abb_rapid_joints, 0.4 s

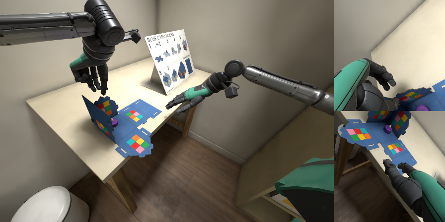R joints 75 86 -61 114 106 -63 -31, 463 -298 895, -3 -4 -100, 57 82 -5, 32, tips 65 97 78, 24 141 100, 4 147 108, -17 131 109, -41 105 99. L joints 118 11 -93 80 69 -103 95, 584 16 993, -5 8 -100, -84 -55 0, 21, tips 15 -29 125, 24 -65 126, 6 -65 125, -10 -40 67, -22 -39 60. Torso joints 178. Base. Camera 174 -36 1229, 66 -35 -66, -39 -92 8
T_ROB_R: MoveAbsJ [74.7,85.9,-60.6,114.4,105.6,-62.7,-30.6], vmax, fine, tool0;
T_ROB_R: g_MoveTo 32.4;
T_ROB_R: Set_thumb [65.2,96.7,77.5];
T_ROB_R: Set_index [24.5,140.9,99.6];
T_ROB_R: Set_middle [4.0,147.4,108.2];
T_ROB_R: Set_ring [-17.4,130.8,109.3];
T_ROB_R: Set_little [-40.6,105.2,99.2];
T_ROB_L: MoveAbsJ [117.6,11.4,-93.2,80.0,68.9,-103.3,94.8], vmax, fine, tool0;
T_ROB_L: g_MoveTo 21.3;
T_ROB_L: Set_thumb [15.1,-28.5,124.6];
T_ROB_L: Set_index [23.6,-65.1,125.6];
T_ROB_L: Set_middle [6.4,-64.6,125.3];
T_ROB_L: Set_ring [-9.8,-40.1,66.5];
T_ROB_L: Set_little [-21.6,-39.1,60.1];
Set_torso [178.2];
Set_base [0.0,0.0,0.0];

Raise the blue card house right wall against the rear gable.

T_ROB_R: MoveAbsJ [74.7,85.8,-60.6,114.3,105.6,-62.7,-30.5], vmax, fine, tool0;
T_ROB_R: g_MoveTo 29.7;
T_ROB_R: Set_thumb [55.1,103.8,74.9];
T_ROB_R: Set_index [26.6,143.7,97.0];
T_ROB_R: Set_middle [4.0,153.4,102.2];
T_ROB_R: Set_ring [-17.2,143.8,98.1];
T_ROB_R: Set_little [-40.0,122.7,85.1];
T_ROB_L: MoveAbsJ [116.4,12.0,-93.8,80.7,68.0,-102.4,95.4], vmax, fine, tool0;
T_ROB_L: g_MoveTo 21.0;
T_ROB_L: Set_thumb [15.2,-28.7,124.5];
T_ROB_L: Set_index [23.6,-64.7,124.8];
T_ROB_L: Set_middle [6.4,-64.8,125.4];
T_ROB_L: Set_ring [-10.1,-40.1,66.9];
T_ROB_L: Set_little [-21.1,-38.4,59.6];
